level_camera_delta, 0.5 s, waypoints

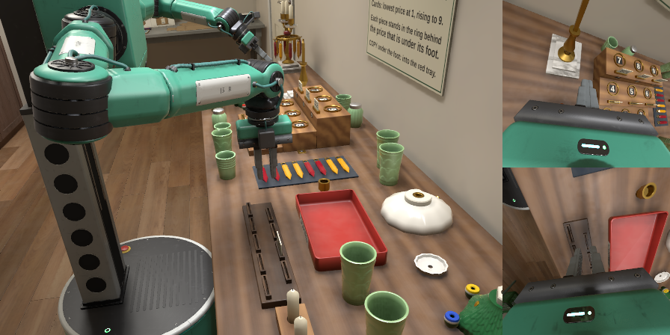R 6 431 816, 1 100 1, 99 -1 12, 18. L 40 368 1604, 69 70 -16, 5 -27 -96, 0. Base. Camera 1313, -3 46 89, 100 6 0

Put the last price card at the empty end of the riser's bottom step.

R512507379500500500500 L500500500500500500501 B500500500
